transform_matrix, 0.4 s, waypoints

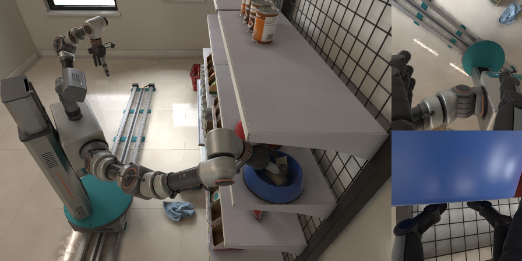R 537 -808 1063, 82 -25 -52, 29 96 0, 30, tips 0 -24 145, 23 99 132, 0 23 146, -23 101 131. L 290 300 949, 0 0 -100, 0 -100 0, 126, tips 0 76 145, 23 -74 147, 0 -74 147, -23 -74 147. Base. Camera 52 -1088 1633, 40 63 -67, 85 -53 1
right matrix: -0.500 0.291 0.816 0.537 0.152 0.957 -0.249 -0.808 -0.853 0.000 -0.523 1.063; gripper: 0.030; thumb: 0.000 -0.024 0.145; index: 0.023 0.099 0.132; middle: 0.000 0.023 0.146; ring: -0.023 0.101 0.131
left matrix: 1.000 0.001 0.000 0.290 0.001 -1.000 -0.001 0.300 0.000 0.001 -1.000 0.949; gripper: 0.126; thumb: 0.000 0.076 0.145; index: 0.023 -0.074 0.147; middle: 0.000 -0.074 0.147; ring: -0.023 -0.074 0.147
base: 0.000 0.000 0.000

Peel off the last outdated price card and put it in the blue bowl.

right matrix: -0.503 0.291 0.814 0.500 0.152 0.957 -0.249 -0.798 -0.851 -0.002 -0.525 1.094; gripper: 0.078; thumb: 0.000 -0.049 0.145; index: 0.023 0.103 0.129; middle: 0.000 0.047 0.147; ring: -0.023 0.103 0.129
left matrix: 1.000 0.000 0.001 0.290 0.000 -1.000 -0.001 0.300 0.001 0.001 -1.000 0.949
